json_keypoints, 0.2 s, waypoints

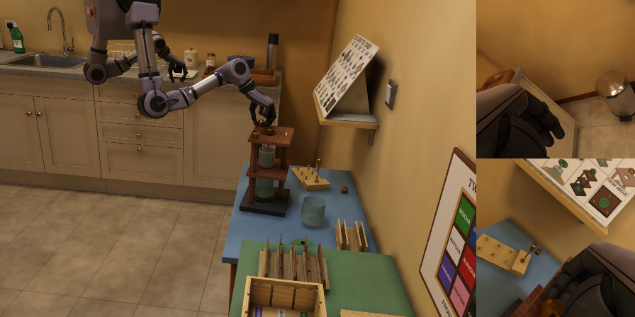R 432 -386 303, -1 -1 -100, 88 -47 0, 23, tips 16 27 124, 22 66 125, 5 65 124, -12 43 56, -28 40 50. L 346 285 320, 2 5 -100, -100 2 -2, 31, tips 15 -24 125, 23 -70 125, 5 -69 125, -11 -40 66, -27 -37 59. Base. Camera -352 -1622 792, 45 80 -40, 88 -47 5
{"right": {"points": [432.6, -385.4, 423.0, 413.0, -376.2, 303.0, 450.9, -396.5, 303.0], "thumb": [15.6, 27.2, 124.2], "index": [22.1, 65.5, 125.1], "middle": [5.0, 64.8, 124.1], "ring": [-11.8, 43.2, 55.7], "little": [-27.7, 40.1, 50.5]}, "left": {"points": [343.4, 278.7, 440.1, 321.0, 285.1, 319.7, 371.5, 284.1, 320.8], "thumb": [15.0, -23.9, 124.7], "index": [22.5, -69.7, 125.4], "middle": [5.0, -69.3, 124.8], "ring": [-11.3, -40.0, 65.8], "little": [-27.0, -37.4, 59.1]}, "base": [0.0, 0.0, 0.000]}

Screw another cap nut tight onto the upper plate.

{"right": {"points": [431.3, -386.4, 423.1, 409.7, -385.6, 303.2, 452.7, -387.3, 303.1], "thumb": [16.0, 27.8, 123.6], "index": [22.2, 65.3, 125.1], "middle": [5.0, 65.1, 124.2], "ring": [-11.6, 43.3, 55.7], "little": [-27.5, 39.8, 50.9]}, "left": {"points": [342.9, 278.5, 440.6, 320.4, 284.8, 320.1, 371.8, 283.8, 321.4], "thumb": [15.0, -23.8, 124.7], "index": [22.6, -68.8, 125.4], "ring": [-11.6, -40.6, 65.4], "little": [-27.4, -37.2, 58.4]}, "base": [0.1, -0.6, 0.000]}
